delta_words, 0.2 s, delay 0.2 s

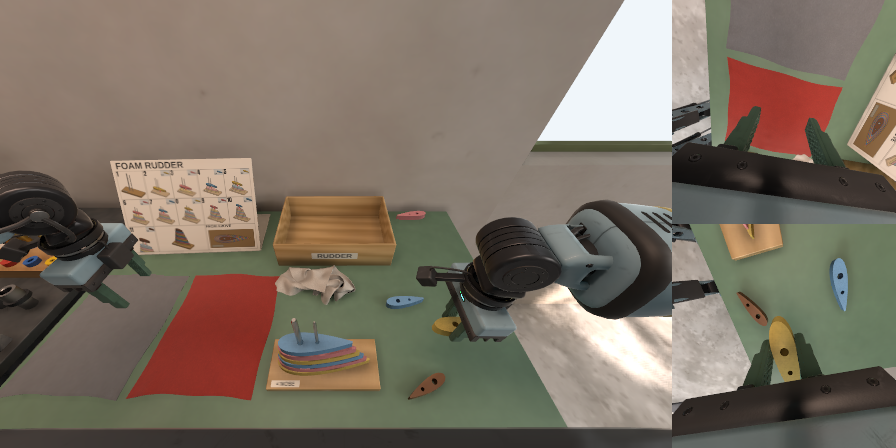R 220 427 178, -1 100 -1, 0 1 100, 29. L -403 391 239, 1 100 1, 0 -1 100, 59. Base. Head 0 43. Camera 587, 0 68 73, 100 0 0

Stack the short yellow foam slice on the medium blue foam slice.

R left 72 up 61 near 1 tipright 1 close 1 L right 0 tipaway 0 B500500500 E500499
